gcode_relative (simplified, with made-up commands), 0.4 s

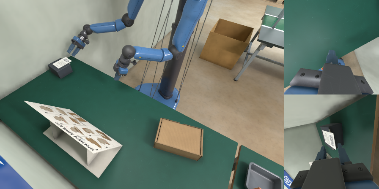R 680 -325 111, 81 30 -50, -47 -17 -87, 40. L 510 103 125, 32 -19 -93, -19 -97 13, 0. Base. Camera 786 772 841, -37 -51 -78, -84 54 5

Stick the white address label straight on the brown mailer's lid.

T1 G91 G1 X5.6 Y1.7 Z-11.3
